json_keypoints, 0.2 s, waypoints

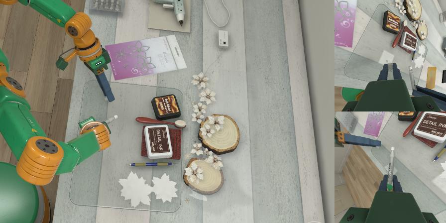R 246 -264 102, 28 45 -85, -11 -86 -50, 14. L 364 -203 87, 4 -53 -85, -20 -83 51, 13. Camera -180 -776 1358, 43 29 -86, 72 -68 13
{"right": {"points": [212.3, -318.3, 203.8, 247.8, -249.7, 110.5, 244.1, -278.6, 93.9]}, "left": {"points": [359.2, -139.1, 188.7, 360.7, -216.7, 95.7, 367.3, -189.0, 78.6]}}

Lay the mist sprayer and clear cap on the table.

{"right": {"points": [214.1, -312.6, 196.0, 249.9, -267.8, 90.1, 246.3, -286.2, 83.0]}, "left": {"points": [358.5, -133.4, 183.8, 364.9, -192.8, 79.2, 370.8, -175.2, 71.5]}}
